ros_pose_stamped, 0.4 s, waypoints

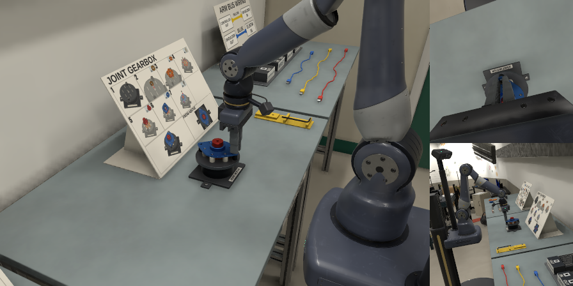R 405 -58 94, 0 -1 -100, -2 100 -1, 8. Base. Camera 114 700 584, 36 -78 -51, -91 -42 0
pose: {position: {x: 0.4047, y: -0.0580, z: 0.0936}, orientation: {x: -0.011, y: 1.000, z: -0.003, w: 0.002}}
gripper: {position: 0.0085}
base: {forward: 0.0000, left: 0.0000, turn_left: 0.000}

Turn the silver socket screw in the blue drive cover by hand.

pose: {position: {x: 0.4046, y: -0.0568, z: 0.0933}, orientation: {x: -0.042, y: 0.999, z: -0.003, w: 0.002}}
gripper: {position: 0.0235}
